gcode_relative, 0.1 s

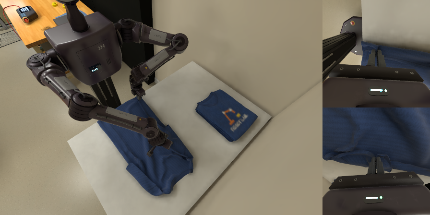R 598 61 56, -2 34 -94, -96 -26 -7, 2. L 212 145 35, -2 -2 -100, 100 0 -2, 6. Base. Camera 819 -166 942, -41 35 -84, 65 76 0

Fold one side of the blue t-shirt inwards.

T1 G91 G1 X3.6 Y1.2 Z10.3 A-0.2 B-1.3 C0.5 S0.0
T2 G91 G1 X0.2 Y-1.2 Z3.9 A0.0 B0.0 C0.0 S7.3
